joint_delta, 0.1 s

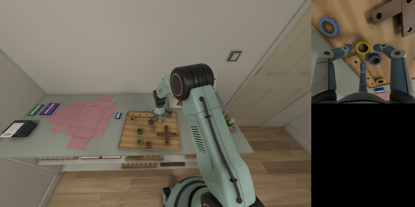R joints -11 46 93 -2 36 -102, 528 107 64, 0 -1 -100, -43 90 -1, 57, tips 0 -37 146, 32 18 147, -32 18 146. Torso joints 315. Base. Head -8 48. Camera 47 200 766, 67 -9 -74, -13 -99 0

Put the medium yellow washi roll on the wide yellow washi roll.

R499503499506499492501t500499500i500500500m500500500 B500500500
